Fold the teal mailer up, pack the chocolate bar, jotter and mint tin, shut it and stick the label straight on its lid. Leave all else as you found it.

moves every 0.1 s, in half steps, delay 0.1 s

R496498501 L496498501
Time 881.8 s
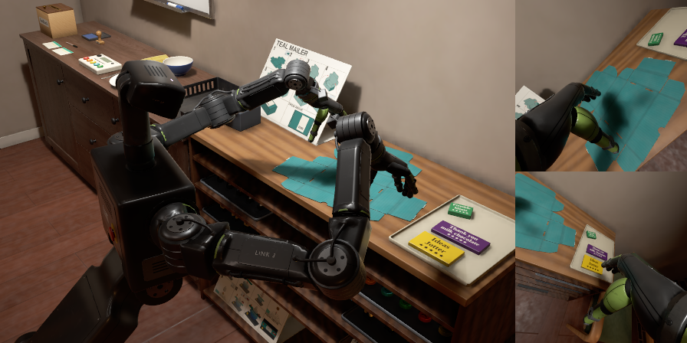C530 R572670510500600500588500547096t515488623i521606624m504606625r487607622l472604602e537661433 L553678603500600500412499453096t515512623i521394624m504394625r487393622l472396602e469666619

B503498505
B510492518
B519486534
B528480549
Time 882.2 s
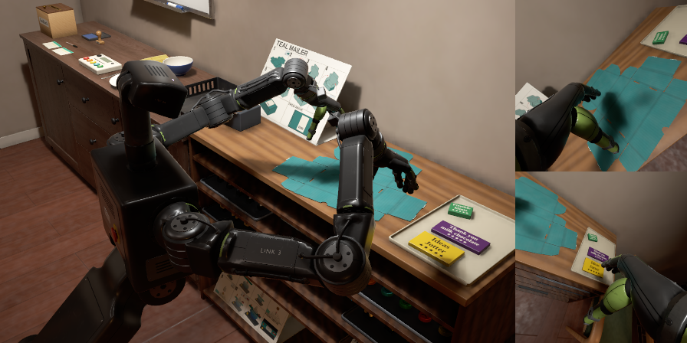C530 R578670519500600500584500553096t515488623i521606624m504606625r487607622l472604602e547661438 L552678611500600500415500447096t515512623i521394624m504394625r487393622l472396602e468666620

R508502500 B535476559
B538473564
B537474564
B534476559
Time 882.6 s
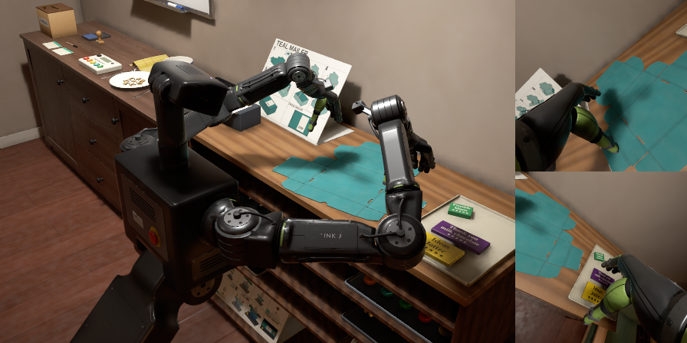C530 R593671542499600500574501567096t515488623i521606624m504606625r487607622l472604602e577661460 L552679628499600499426499433096t515512623i521394624m504394625r487393622l472396602e466666624

B528480550
B520486536
B511492520
hold
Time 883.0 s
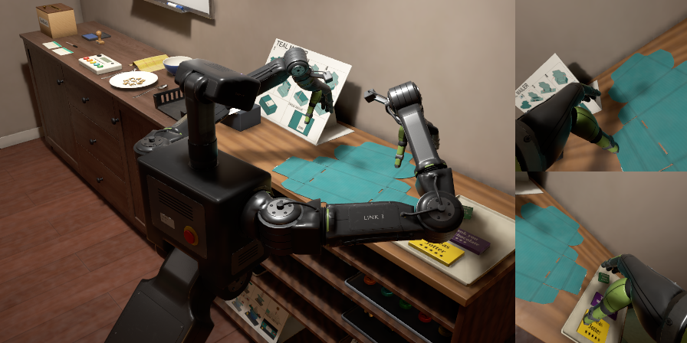C530 R599670560499600500566501575096t515488623i521606624m504606625r487607622l472604602e594661476 L549679640500600499434499425096t515512623i521394624m504394625r487393622l472396602e463666626

hold
hold
hold
hold
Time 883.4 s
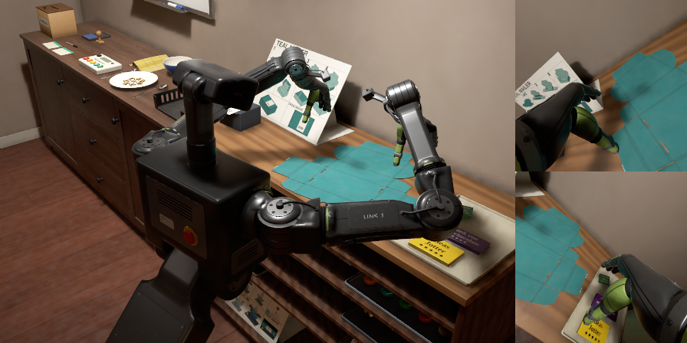C530 R599670559500600500566500575096t515488623i521606624m504606625r487607622l472604602e593661475 L548678639500600500434500425096t515512623i521394624m504394625r487393622l472396602e464666625

hold
hold
hold
hold
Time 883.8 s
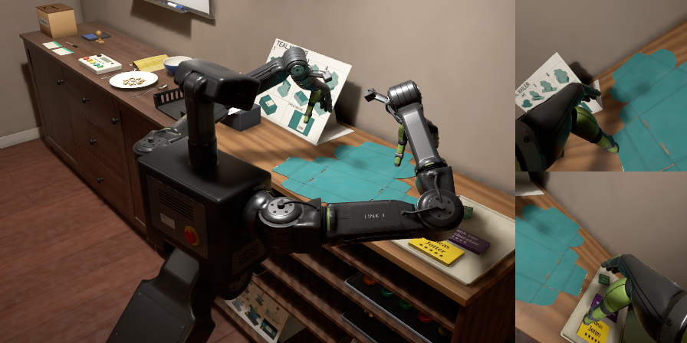C530 R599670559500600500566500575096t515488623i521606624m504606625r487607622l472604602e593661475 L548678640500600499434499425096t515512623i521394624m504394625r487393622l472396602e464666625

hold
Lm500501500
Li498500500m500515500r500508501l500501501
Li496500500m500547485r500538496l502520507
Li495500500m501554465r502562471l505552498
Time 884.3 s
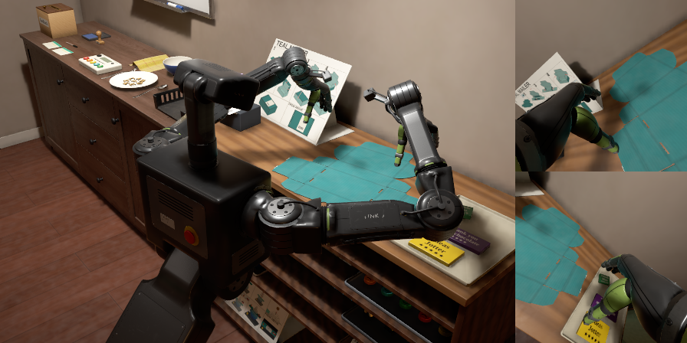C530 R599670559500600500566500575096t515488623i521606624m504606625r487607622l472604602e593661475 L548678640500600499434499425092t515512623i519395624m504416623r487408623l472402605e464666625

Lm502540454r502552451l507561471
Li498500500m502516466r503524452l505539452
Ll502512465
Lm501501495l500500484
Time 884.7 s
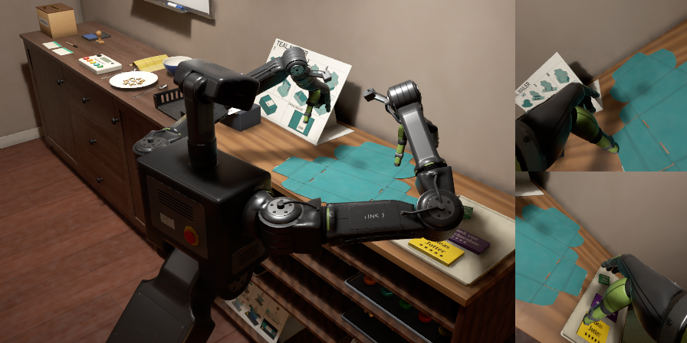C530 R599670559500600500566500575096t515488623i521606624m504606625r487607622l472604602e593661475 L548678640500600499434499425072t515512623i516395624m506456577r490460571l479462569e464666625

hold
Rm500499500 Lm500500499l500499497
Ri498500500m500485500r500492501l500499501
Ri496500500m500453485r500462496l502480507
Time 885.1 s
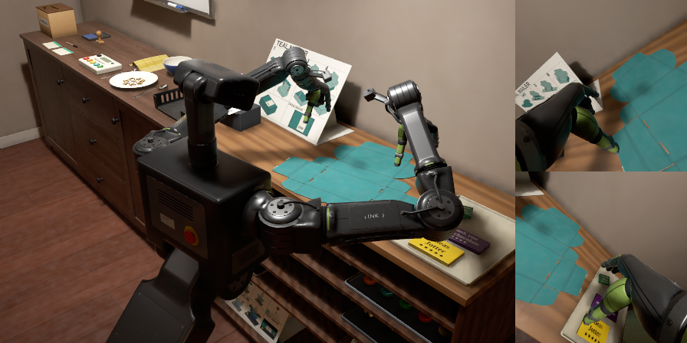C530 R599670559500600500566500575096t515488623i521606624m504605625r487606622l472604602e593661475 L548678640500600499434499425072t515512623i515394624m506456574r490460566l478461560e464666625

Ri495500500m501446465r502438471l505448498
Rm502460454r502448450l507438471
Ri498500500m502484466r503476452l505461452
Rl502488465
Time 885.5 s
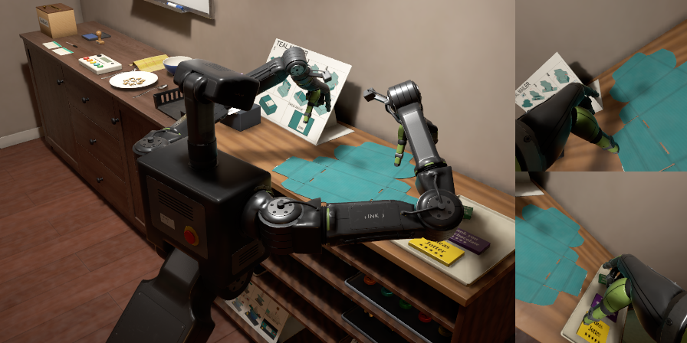C530 R599670559500600500566500575072t515488623i516604624m505546584r490541582l478541587e593661475 L548678640500600499434499425072t515512623i515394624m506456574r490460566l478461560e464666625

Rm501499495l500501484
hold
Rm500500499l500501497 L498500500
L501504506503502495500
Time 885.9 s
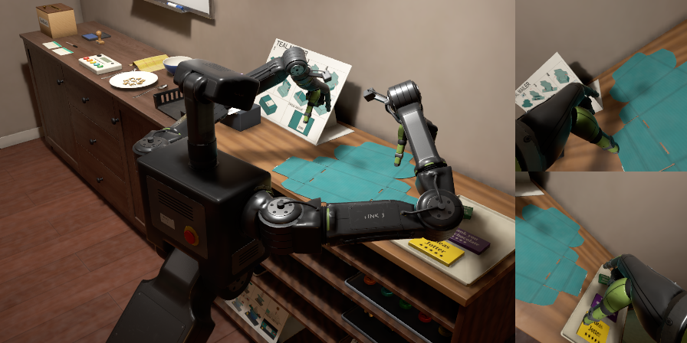C530 R599670559500600500566500575072t515488623i515606624m507544575r490540567l478539561e593661475 L548679640500600499434499425072t515512623i515394624m506456574r490460566l478461560e464666625

L506512517506506489500
L510522529509510484500
L513530534512512477500
L514532536517516472500e454546514
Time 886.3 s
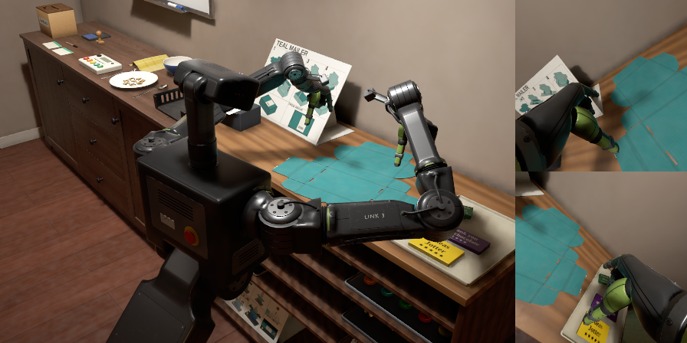C530 R599670559500600500566500575072t515488623i515606624m506544574r490540567l478539560e593661475 L552683646512599506429512430072t515512623i515394624m506456574r490460566l478461560e459673627

L509534535521520471500e444544514
L504532530523522471500e441548510
L500530520523522473500e444550506
L496526511523522475500e446542503
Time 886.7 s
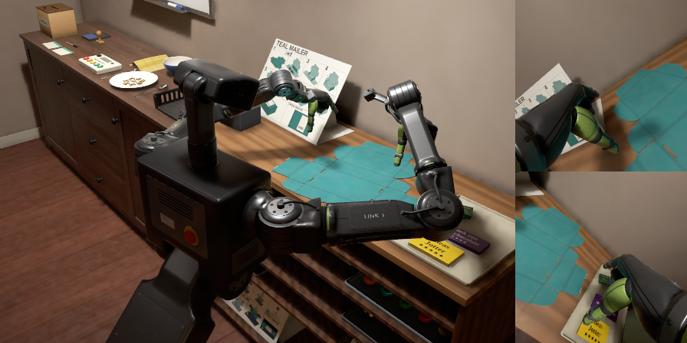C530 R599670559500600500566500575072t515488623i515606624m506544574r490540567l478539560e593661475 L554691653534592518425538446072t515512623i515394624m506456574r490460566l478461560e447683630

L493520504520520477500e449536500
L491514498517516482500e459528498
L493508495512512487500
L495506495505508493500
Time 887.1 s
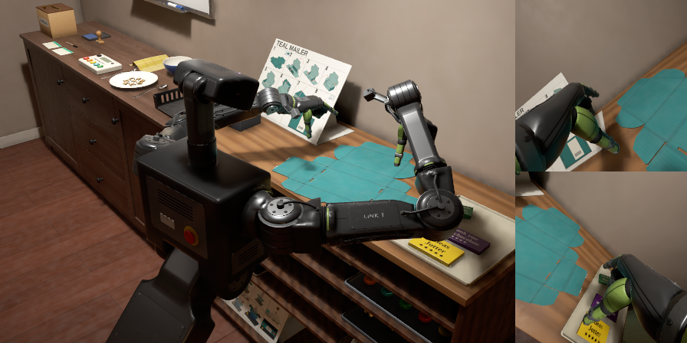C530 R599670559500600500566500575072t515488623i515606624m506544574r490540567l478539560e593661475 L553694653548584525425554461072t515512623i515394624m506456574r490460566l478461560e438689630

hold
hold
hold
hold
hold
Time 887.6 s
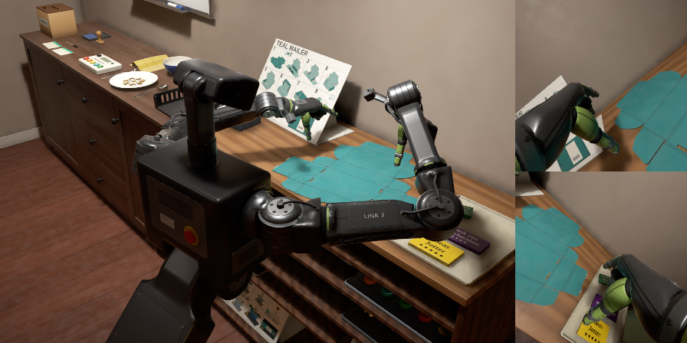C530 R599670559500600500566500575072t515488623i515606624m506544574r490540567l478539560e593661475 L553694653550583524425556463072t515512623i515394624m506456574r490460566l478461560e437689630

L496494499
hold
hold
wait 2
R492502502501500504500
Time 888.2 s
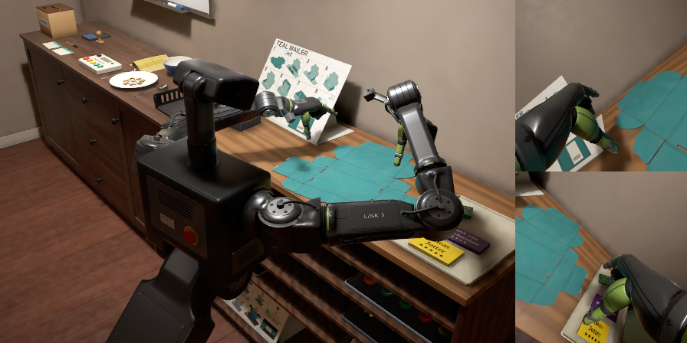C530 R599670559500600500566500575072t515488623i515606624m506544574r490540567l478539560e593661475 L553694653550583524425556463072t515512623i515394624m506456574r490460566l478461560e437689630

R485508507504500511500
R476512513508502519500
R468516515509502525500e500504500
R459518519511504532500e500504498
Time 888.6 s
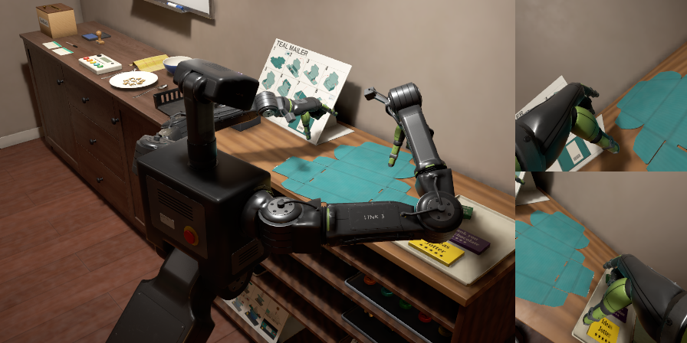C530 R593674563483598506566507575072t515488623i515606624m506544574r490540567l478539560e594663475 L553694653550583524425556463072t515512623i515394624m506456574r490460566l478461560e437689630

R452520522511506543500e501512496
R444520524513508550500e502516498
R438514525512512557500e501516496
R432510525510516565500e501518494
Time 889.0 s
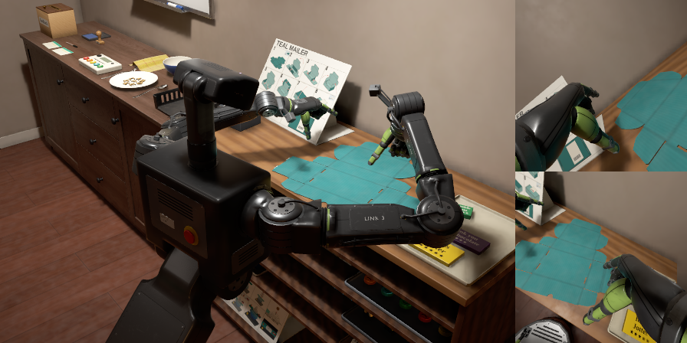C530 R580677568452586515566524572072t515488623i515606624m506544574r490540567l478539560e594665475 L553694653550583524425556463072t515512623i515394624m506456574r490460566l478461560e437689630

R430502525508520576500e501522494
R432488526505522585500e501524494
R438476527502526589500e501522496
R449464529498530597500e501520494
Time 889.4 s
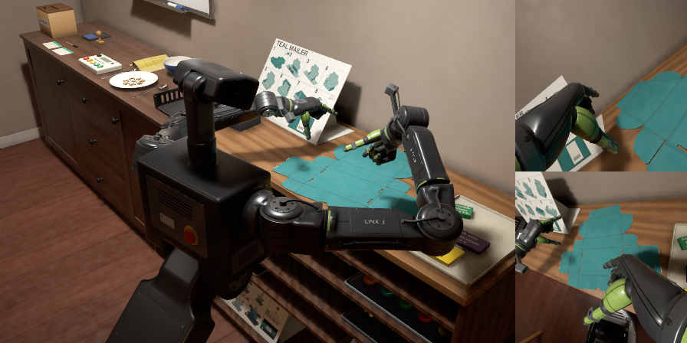C530 R564673574414542529550560562072t515488623i515606624m506544574r490540567l478539560e594670473 L553694653550583524425556463072t515512623i515394624m506456574r490460566l478461560e437689630

R462452532491534606500e500524498
R483438536488536611500e500522498
R506430540485536615500e500516498
R532428544483536622500e499522506
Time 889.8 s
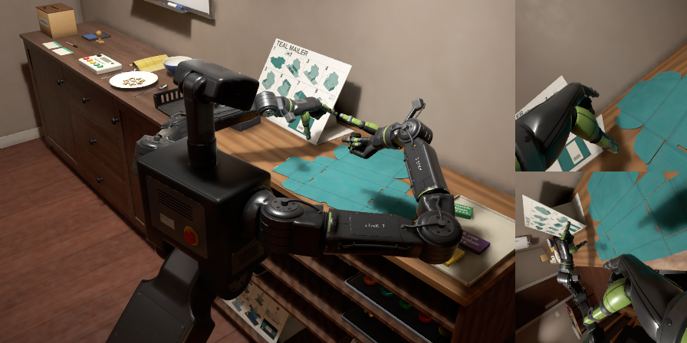C530 R560658584420471553500588547072t515488623i515606624m506544574r490540567l478539560e594674473 L553694653550583524425556463072t515512623i515394624m506456574r490460566l478461560e437689630

R557428547480534627500e499520506
R580436549478534629500e500514510
R600454549478532631500e499518516
R613472544478530631500e499516516
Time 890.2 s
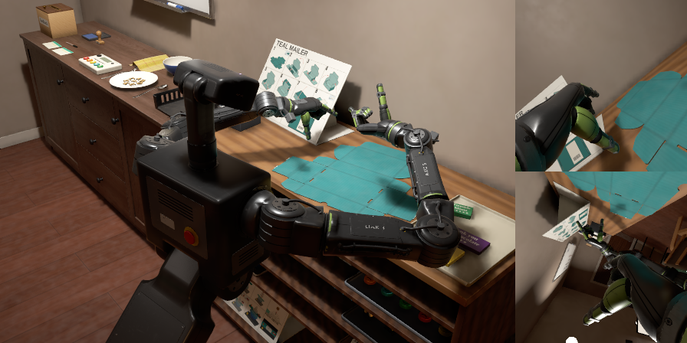C530 R580643596489435575432560542072t515488623i515606624m506544574r490540567l478539560e594678475 L553694653550583524425555463072t515512623i515394624m506456574r490460566l478461560e437689630

R620494538478528631500e500512518 L498498498502500500500
R616522535480526631500e500512518 L498500498
R606542529482524628500
R592560522483522624500
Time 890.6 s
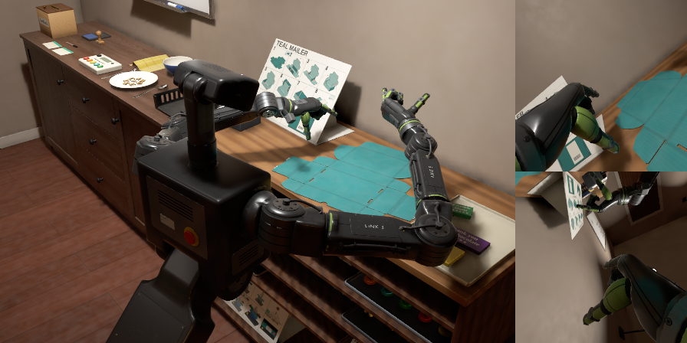C530 R611651605559482579420477555072t515488623i515606624m506544574r490540567l478539560e594679479 L553694653550583525425556464072t515512623i515394624m506456574r490460566l478461560e437689630

R575574515484520618500
R557580510484520610500
R538584506486520601500
R521582502487518593500
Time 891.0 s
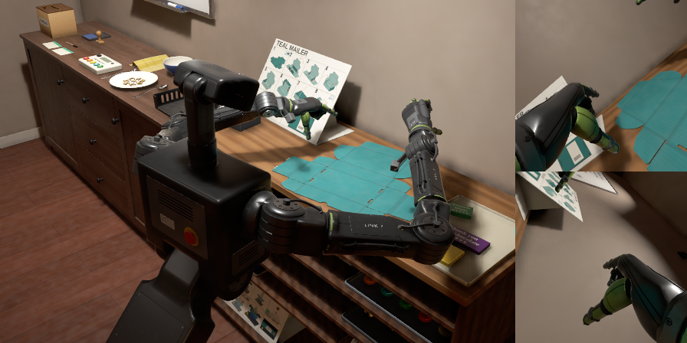C530 R622669607562537570461438568072t515488623i515606624m506544574r490540567l478539560e593682483 L553694653550583525425556464072t515512623i515394624m506456574r490460566l478461560e437689630

R510576500487516584500e497506515
R500566498489516574500e499500513
R493558495489514564500
R489548494490512551500
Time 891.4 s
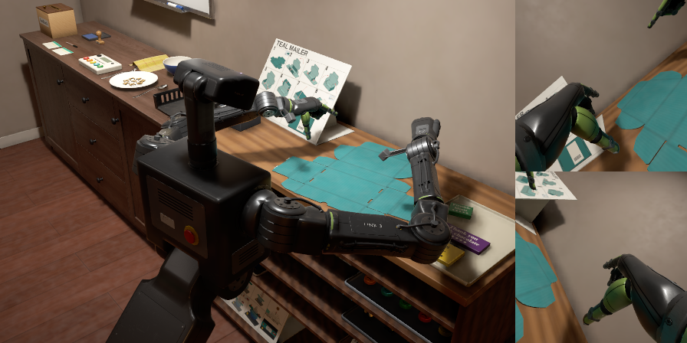C530 R622687606536573559508435576072t515488623i515606624m506544574r490540567l478539560e593683485 L553694653550583525425556464072t515512623i515394624m506456574r490460566l478461560e437689630

R487536495492510540500
R489526496492508530500
R493514497496504519500
R496504499498502509500
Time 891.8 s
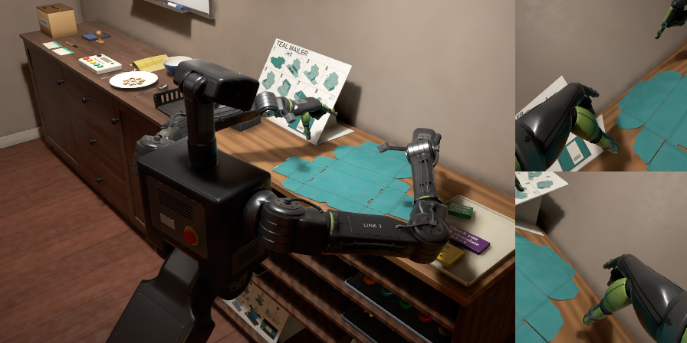C530 R620694605519583553528444578072t515488623i515606624m506544574r490540567l478539560e593684487 L553694653550583525425556464072t515512623i515394624m506456574r490460566l478461560e437689630

R498500498
R498496498500500500500
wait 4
R497496496
hold
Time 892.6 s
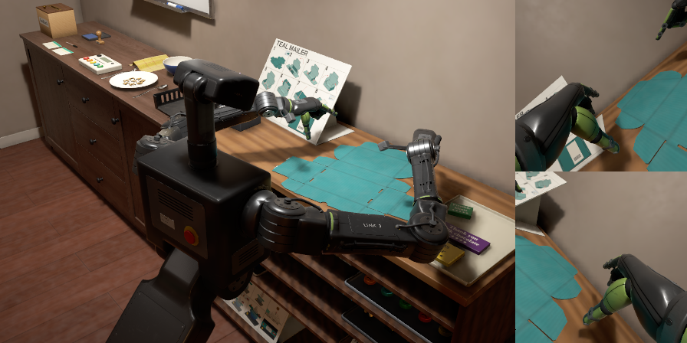C530 R620694605519583552528444578072t515488623i515606624m506544574r490540567l478539560e593684487 L553694653550583525425556464072t515512623i515394624m506456574r490460566l478461560e437689630

R498496498
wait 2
R496526499t500510502i500490502 L498528498t500490502i500510502
R496550499t500512502i500489502 L500552498t500488502i500511502
R498538500t500513500i500487500 L500538500t500487501i500513500
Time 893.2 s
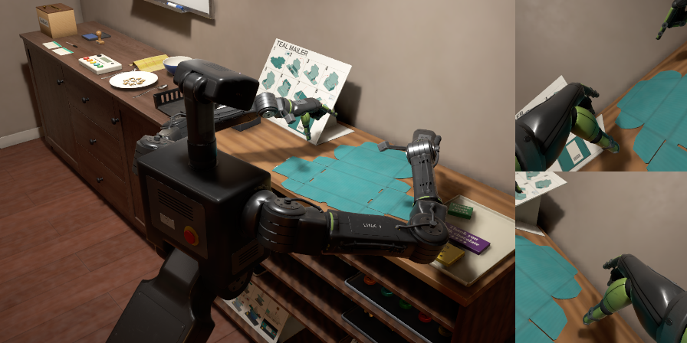C530 R619698605519583552528444578063t515493624i515599625m506544574r490540567l478539560e592687486 L553699653550583525425556464063t515507624i515401625m506456574r490460566l478461560e436692629

R500510500t500508499i500496500 Lt500492499i500504500
R498498498t500503499i500496498 Lt500498499i500504498
Rt500502499i500498500 L497498496500498500500t500499499
Rt500505500i500494500m500500499r500500498l501500499 L498498498t500496500i500505500r500500499l501500499
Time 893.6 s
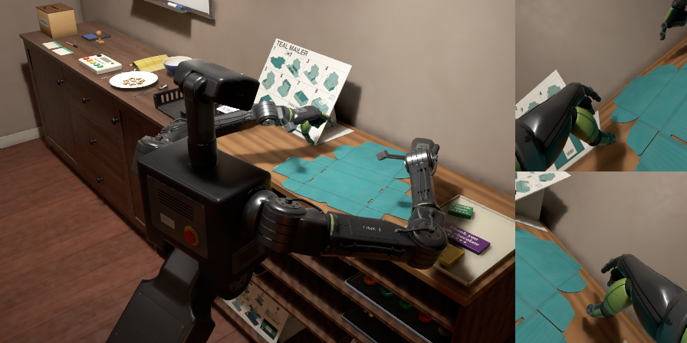C530 R619701605519583553528444578048t515504624i515589625m506544574r490540567l478539560e592688486 L553702653550583525426556463048t515497624i515411624m506456574r490460566l478461560e436693629

Rt498501500i500500499m500499500r500500499l501500500 Lt498499499i499500500l501500500
Rt498499500
Rm500500501r500500501
R496520499 L500520498t500501500i500499500
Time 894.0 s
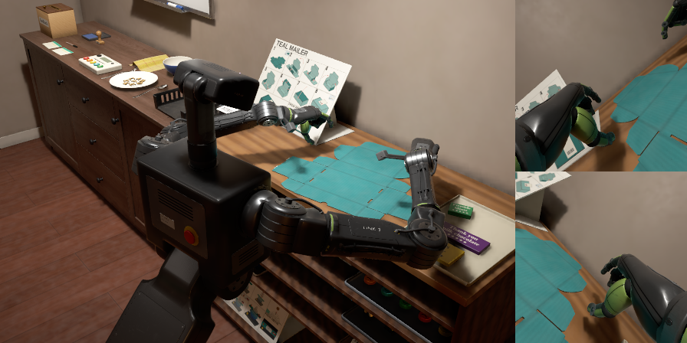C530 R619702605519583552528444578046t514505624i515589624m506543574r490540566l479539560e592688486 L553702653550583525426556463047t514495623i515411624m506456574r490460566l479461560e436693629

R495560497t501499499 L505558497t501500500
R493574495 L505572495
R495552495t501500500 L501552494t501500500
R495524495e497508496 L497524495
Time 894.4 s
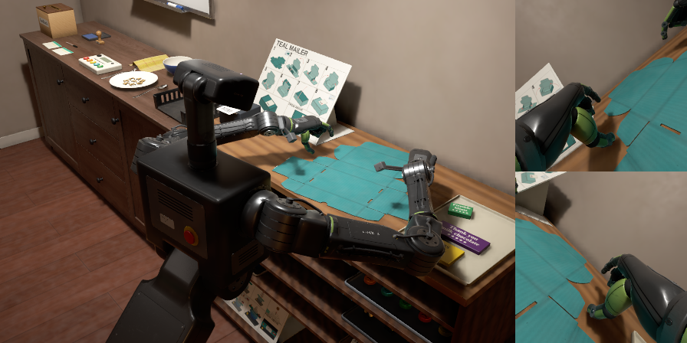C530 R619714605519583553528444578047t515505623i515589624m506544575r490540566l479539560e590694485 L554715652550583525425555463047t515496623i515410624m506456574r490460566l479461560e436700626

R495512497t499499500e500500498
Rt499496500 Lt499500500
hold
Rt500494500
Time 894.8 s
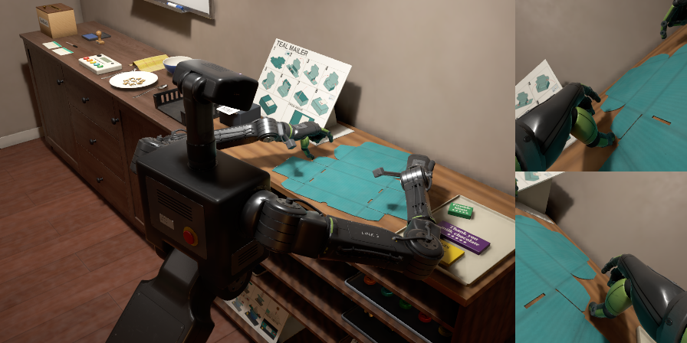C530 R618714604519583553528444578044t513508623i515589624m506544575r490540566l479539560e591694485 L554715652550583525426556463047t514495623i515410624m506456574r490460566l479461560e436701626

Rt501493500
R499508496t501493500 L497500496t498501500
R491506486t501492500 L489502488
R479502476t502491500 L479504480t499502500e479504498
R465500477t502489500 L472504483t500504500e471500500
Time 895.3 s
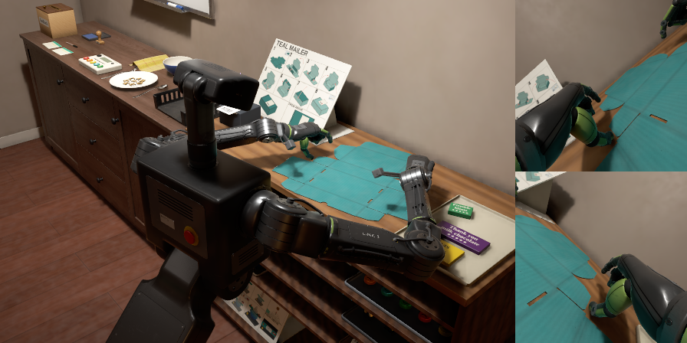C530 R615714601519583553528444578045t514507623i515589624m506544575r490540566l479539560e591694482 L551716649550583525426556463043t513492623i515410624m506456574r490460566l479461560e433701626

R453502481t502489499 L467502497t500506500
R450504484 L464504505
R448504486t503491499 L465504507t500507499
R447504489t504492499 L465504507t500508499
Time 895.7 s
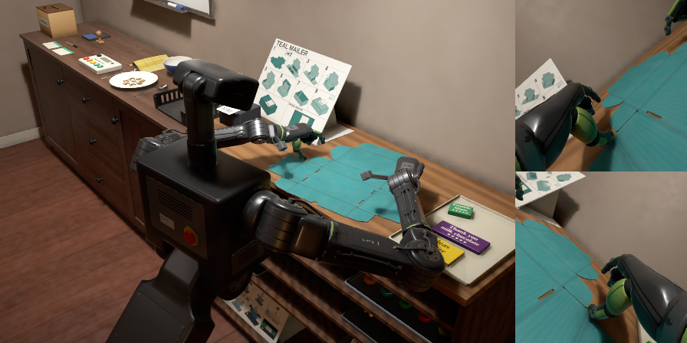C530 R605714598519583553528444578048t513503623i515589624m506544575r490540566l479539560e589698478 L544716650550583525426556463044t514492623i515410624m506456574r490460566l479461560e426700626

R449506488t505493499 L467502507t499509499
R468504492t505495499 L478502503t499509499
R485498497500498500500t503500499i500496496 L489496496t500503498i500504495
R489476504498492500500t501509493i500488484 L494476479500504500500t502493492i502512483
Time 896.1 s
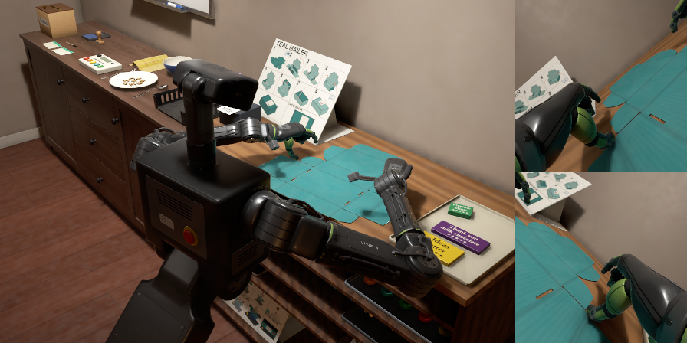C530 R599713597518583552527445579047t516503622i515585621m506544575r490540566l479539560e589699476 L540715650550583525425555463046t514496621i515415621m506456574r490460566l479461560e422699626

R481456508494484499500t500516485i500489485 L491456457500508498500t502487484i501511484
R471466508491474498500t500514486i501491490 L483468428502512498500t501489493i500501500
R463492508489468498500t500509491i501491498 L476494407500516500500t500490495i500505502m500500498r500500498l500500498
R459504511487466499500t501508497i502489500 L475506399500518500500t499501500i500501498m499500500r499500500l500500499
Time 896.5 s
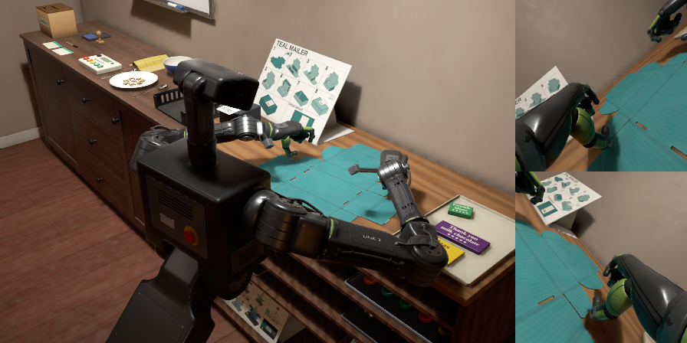C530 R592709599509587549509450586022t516520607i517571608m506544575r490540566l479539560e591691479 L536710633553583520423556471026t516481611i516424613m506456573r490460565l479461559e418698625

R459506511487466499500t501510499i501495500 L475508399500518500500t500495499i501508493m500500498r500500499l500500499e478504492
R459506511487466499500t501505500 L476510397500518500500t501489498i502512493m500500497r500500497l500500498e482504493
R459506511487466499500t500500499i501496498m500500498r500500499l500500499 L477510399500518500500t502483493i503516492
R457508511488466500500t500499500i500497500m500500499r499500500 L475510399498518502500t500505496i499493500m500500503r500500502l500500502
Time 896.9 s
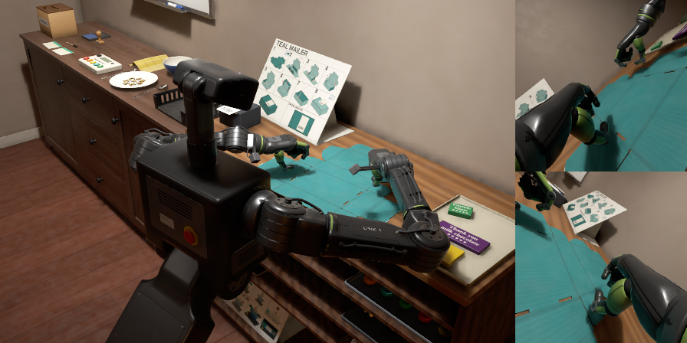C530 R583711601499591541485459590014t517526606i518565607m506544574r490540566l479539559e592686484 L531713610555583513420557482007t517469606i518438603m506456571r490460562l479461557e413700624

R457508509488466500500t500501500 L475510399498518502500m500501503r500500502l500500502
R457508509487464499500t500503501m500500501 L477510399500518500500t499512501m500500502r500500502
R457506511489464498500t500505498i501495498m500500499r500501499 L478508404500516500500m500500501r500500501l500500501
R458506513489466498500t500502500i500500499m500500501r501500500 L486504442500510500500
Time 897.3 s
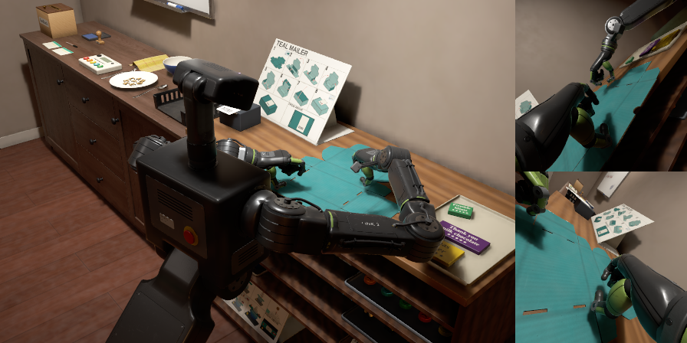C530 R573713604489594531461467586008t517530606i518562607m506543573r490540566l479539559e591687493 L527715589556583506418556492027t516482607i516424607m506457574r490460565l478461559e414705621

R459508511487466497500i499501500 L494500481
R457508511487466497500i499503501m500500501l500500501
R459508511487470499500i500501501
R477504505492482500500
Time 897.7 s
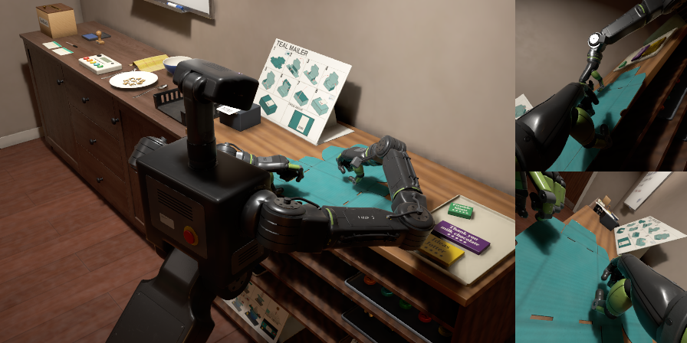C530 R565715606485597520442475578010t517530607i518565608m506543575r491540566l479539560e588687504 L526715589556583506418556492027t516482607i516424607m506457574r490460566l478461560e414706621

hold
R500496498
hold
L500498498
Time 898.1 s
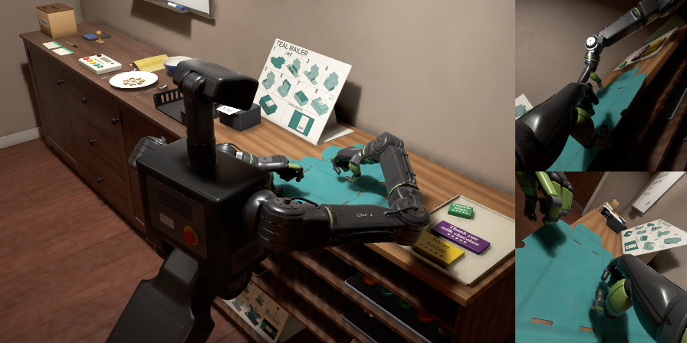C530 R564715606485597519440476576010t517530607i518565608m506543575r491540566l479539560e588687506 L526715589556583506418556492027t516482607i516424607m506457574r490460566l478461560e414706621

hold
R500500498
L502500498
hold
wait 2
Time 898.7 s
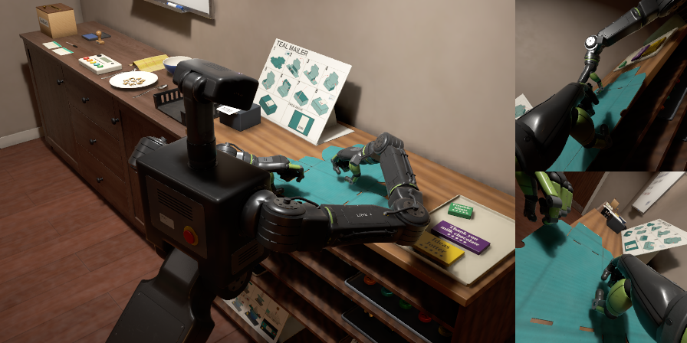C530 R564716606485597519440476577010t517530607i518565608m506543575r491540566l479539560e588687506 L527715589556583506418556492027t516482607i516424607m506457574r490460566l478461560e414706621

R496514493 L496522493
R493528487 L498548490
R494528491e502508489 L504550497
R497524496 L509540506
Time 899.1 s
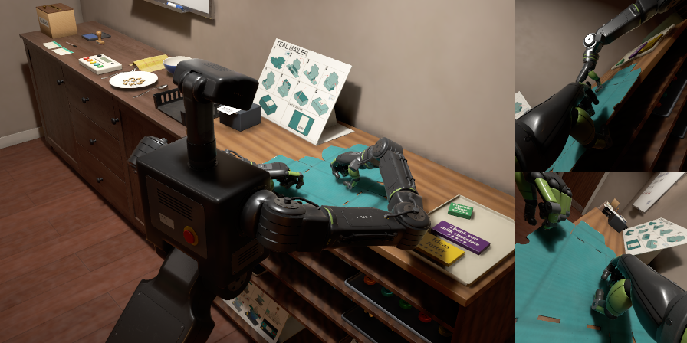C530 R563721604485597519440476577010t517530607i518565608m506543575r491540566l479539560e588689504 L527724588556583506418556492027t516482607i516424607m506457574r490460566l478461560e412711618

R500522498 L520520518
R498524498 L526500527e517488511
R498534498 L516484519500498502500e517482515
R498542498 L504474507499494504500
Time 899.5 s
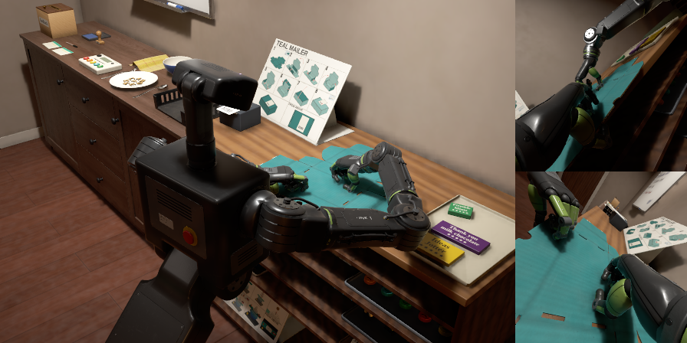C530 R564722604486597519441476577009t517530606i518565608m506543575r491540566l479539560e588689504 L531724592555583506417556492027t516483607i516424607m506457574r490460566l478461560e415710619

R498544498t501498501 L501468504499488504500
L506464509499484506500
R498544498501498504500 L511462514498484509500
Rt501497502 L517462521498482511500
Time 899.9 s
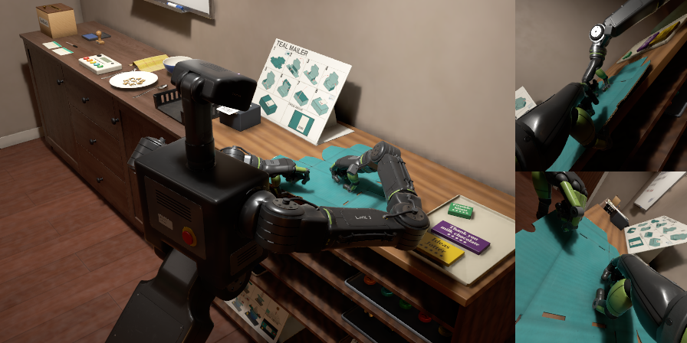C530 R564722604487597519440478577008t517531605i518565608m506543575r491540566l479539560e588689504 L531718594551586511416552482029t516484608i516424607m506457574r490460566l478461560e422709621

L522464528498482511500t500498498
Rt502496503 L530468537498480511500
L536474544498480511500t499497497
L538482545498482509500
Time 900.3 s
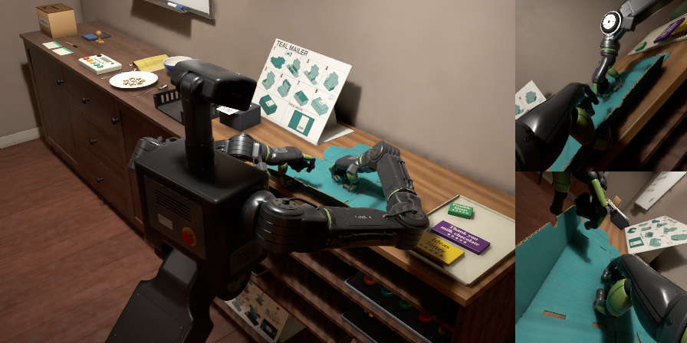C530 R564722604488598519440478577009t516531605i518565608m506543575r491540566l479539560e588689505 L536711601542589516416545469029t517484607i516424607m506457574r490460566l478461560e434706624

Rt503495503 L538490545497488507500t499497498
L537498541t499498498e522486506
Rt503494503 L535506540500498500500t498498498e511490504
L532514534
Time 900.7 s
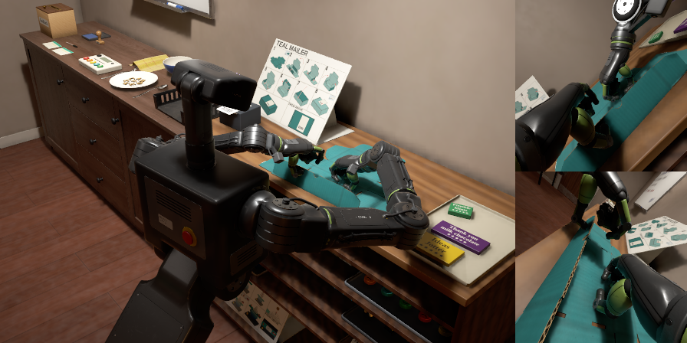C530 R564722605488597519440478577008t516531606i518565608m506543575r491540566l479539560e588689505 L543711609539590517417543464026t517481606i516424607m506457574r490460566l478461560e439703625

Rt504494503 L521524524
Rt504494503 L513532516t498501499
Rt504493503 L506534509
L503534505t499503500
